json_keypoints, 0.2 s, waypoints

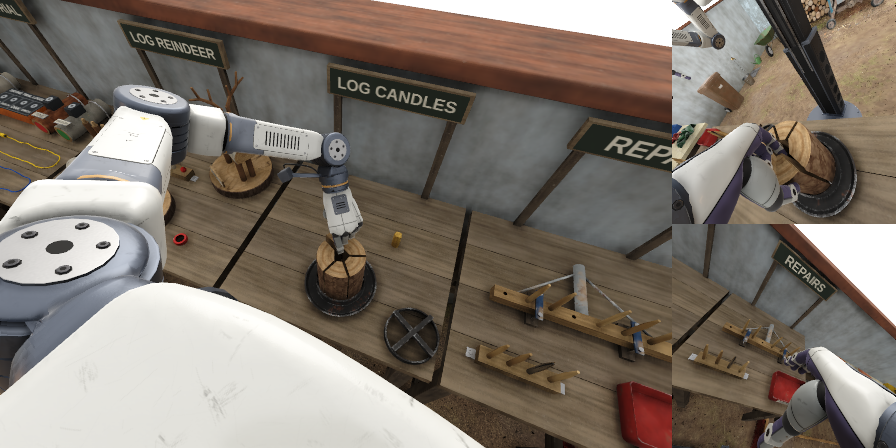R 356 -353 1130, 0 0 -100, 100 0 0, 96, tips 15 -12 123, 21 106 124, 4 106 125, -13 107 122, -28 104 102. L 434 267 969, 0 0 -100, 62 79 0, 25, tips 15 -20 124, 15 -73 125, 6 -45 63, -10 -42 56, -22 -41 51. Base. Head 35 55. Camera 109 41 1602, 47 33 -82, 57 -82 0
{"right": {"points": [355.8, -352.7, 1249.9, 297.7, -352.7, 1129.9, 413.7, -352.6, 1129.8], "thumb": [14.9, -12.0, 123.1], "index": [21.1, 105.6, 124.2], "middle": [3.9, 106.3, 125.3], "ring": [-12.5, 106.7, 121.6], "little": [-28.1, 104.4, 102.2]}, "left": {"points": [433.6, 267.4, 1088.6, 447.4, 284.6, 968.5, 419.7, 249.5, 968.6], "thumb": [15.1, -19.5, 124.2], "index": [15.3, -73.3, 125.4], "middle": [6.1, -45.3, 62.9], "ring": [-10.0, -42.2, 56.4], "little": [-21.7, -41.5, 51.2]}, "base": [0.0, 0.0, 0.000], "head": [0.610, 0.958]}

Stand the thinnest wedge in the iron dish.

{"right": {"points": [356.0, -353.1, 1249.0, 298.0, -353.0, 1129.0, 414.0, -353.0, 1128.9]}, "left": {"points": [431.7, 266.2, 1074.6, 441.0, 277.2, 954.6, 422.9, 254.6, 954.6], "thumb": [16.4, -38.1, 120.1], "index": [17.3, -54.5, 121.2], "middle": [6.2, -44.5, 62.6], "ring": [-9.5, -41.0, 57.6], "little": [-20.8, -40.2, 52.4]}, "base": [-0.1, -0.4, 0.000], "head": [0.597, 0.959]}
